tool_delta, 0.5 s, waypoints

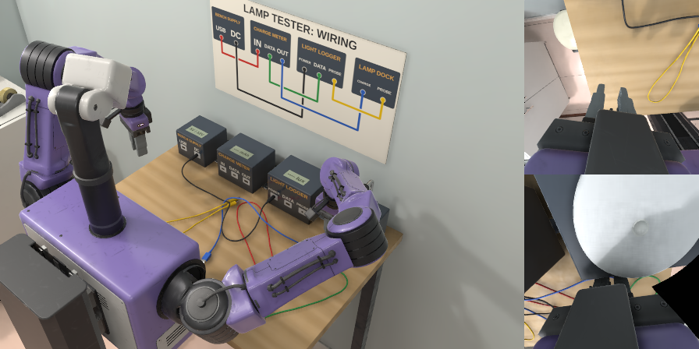R 184 1057 991, 0 100 1, 78 0 -63, 12. L -349 947 1222, 1 100 0, 55 -1 -83, 26. Base. Camera 1104, 0 65 76, 100 0 0

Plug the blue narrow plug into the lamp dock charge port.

R514500499500501501495 L500500500 B500500500
